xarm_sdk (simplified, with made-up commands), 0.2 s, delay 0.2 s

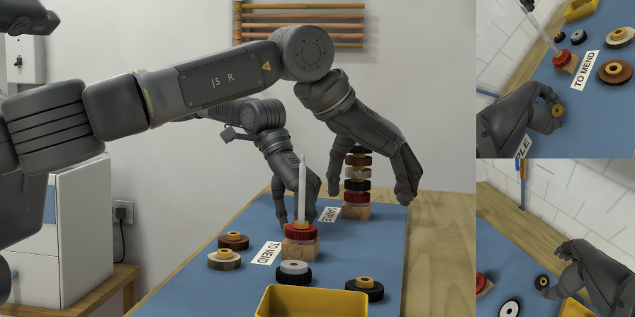R 710 -26 1038, -7 27 -96, 97 23 0, 76, tips 15 1 124, 21 92 126, 4 92 126, -12 93 122, -27 93 108. L 555 245 897, 0 0 -100, -81 59 0, 21, tips 14 -28 124, 24 -65 125, 6 -64 125, -10 -43 56, -22 -42 51. Camera 766 -897 1233, -26 95 -18, 96 27 1
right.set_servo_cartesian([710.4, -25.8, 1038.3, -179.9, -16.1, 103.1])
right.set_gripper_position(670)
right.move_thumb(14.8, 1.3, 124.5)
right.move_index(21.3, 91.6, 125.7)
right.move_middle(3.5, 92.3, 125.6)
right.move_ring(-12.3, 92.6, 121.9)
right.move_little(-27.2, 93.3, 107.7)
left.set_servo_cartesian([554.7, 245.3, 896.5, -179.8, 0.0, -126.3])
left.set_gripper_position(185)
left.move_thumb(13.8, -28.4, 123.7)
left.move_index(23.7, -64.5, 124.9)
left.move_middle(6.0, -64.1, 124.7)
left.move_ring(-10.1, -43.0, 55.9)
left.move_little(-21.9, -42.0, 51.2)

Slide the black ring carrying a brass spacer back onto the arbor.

right.set_servo_cartesian([712.2, -28.5, 945.4, -179.6, -16.1, 98.9])
right.set_gripper_position(672)
right.move_thumb(14.9, 1.4, 124.5)
right.move_index(21.2, 91.7, 125.6)
right.move_middle(3.5, 92.5, 125.7)
right.move_ring(-12.3, 92.7, 121.8)
right.move_little(-27.3, 94.4, 107.6)
left.set_servo_cartesian([554.4, 245.4, 895.4, -180.0, 0.0, -126.3])
left.set_gripper_position(49)
left.move_thumb(15.9, -43.4, 119.3)
left.move_index(22.5, -54.8, 122.0)
left.move_middle(5.9, -59.9, 123.1)
left.move_ring(-10.2, -43.2, 55.7)
left.move_little(-21.3, -41.3, 51.4)
